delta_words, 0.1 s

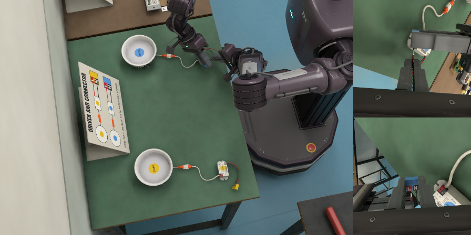R 83 1691 862, 53 71 -47, -53 71 47, 19. L 123 1686 885, -55 71 45, -53 -71 47, 2. Base. Camera 1735, -2 93 35, 100 2 0

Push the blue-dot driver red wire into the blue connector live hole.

R right 1 away 1 close 19 L left 1 tipnear 2 ccw 2 tipleft 2 close 2 B500500500
